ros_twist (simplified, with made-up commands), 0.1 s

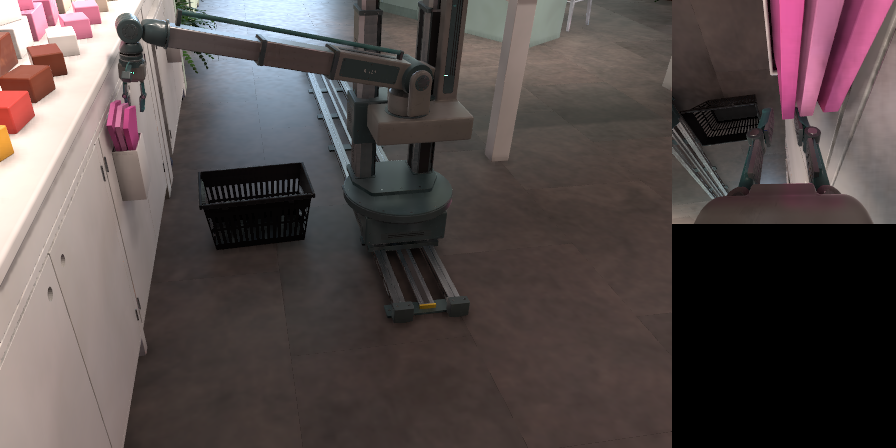R 242 -905 730, 0 -10 -99, 0 -99 10, 26. Base. Camera 1979 -591 1383, -83 14 -54, 17 99 0

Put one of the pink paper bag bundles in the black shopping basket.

twist: {linear: {x: 0.006, y: 0.029, z: 0.000}, angular: {x: 0.00, y: 0.00, z: 0.00}}
gripper: {position: 0.026}
cmd_vel: {linear: {x: 0.000, y: 0.000}, angular: {z: 0.00}}
